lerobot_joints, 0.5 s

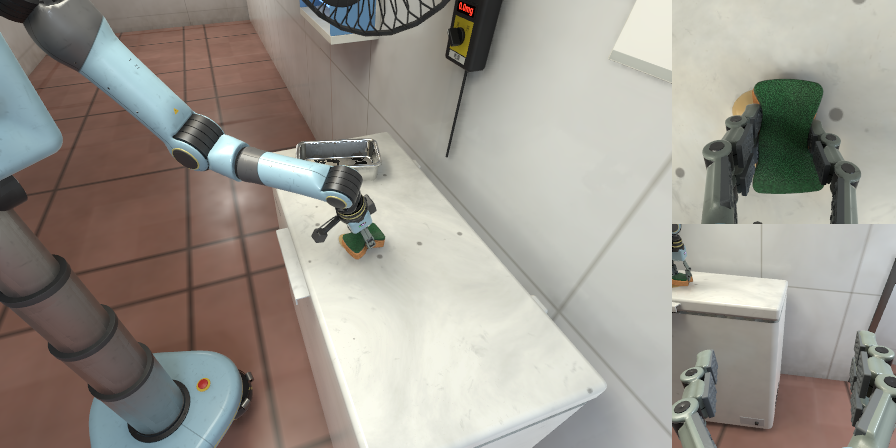R joints -8 36 74 -44 61 -119, 437 -335 990, 64 76 -7, 76 -64 11, 104. L joints 24 16 63 -8 -81 50, 514 469 883, 8 39 -92, 82 -55 -16, 39. Torso joints 622. Camera 743 -111 1514, -34 64 -69, 89 46 -2
{"right_j1.pos": -8.1, "right_j2.pos": 35.6, "right_j3.pos": 73.6, "right_j4.pos": -44.1, "right_j5.pos": 60.6, "right_j6.pos": -118.8, "right_grip.pos": 100, "left_j1.pos": 24.1, "left_j2.pos": 15.8, "left_j3.pos": 63.0, "left_j4.pos": -7.9, "left_j5.pos": -80.6, "left_j6.pos": 49.7, "left_grip.pos": 37, "t1.pos": 622.3}

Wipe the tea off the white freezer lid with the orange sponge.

{"right_j1.pos": -8.0, "right_j2.pos": 35.5, "right_j3.pos": 73.6, "right_j4.pos": -44.3, "right_j5.pos": 60.6, "right_j6.pos": -118.7, "right_grip.pos": 100, "left_j1.pos": 9.3, "left_j2.pos": 27.1, "left_j3.pos": 74.8, "left_j4.pos": 8.0, "left_j5.pos": -74.3, "left_j6.pos": 50.7, "left_grip.pos": 35, "t1.pos": 622.3}
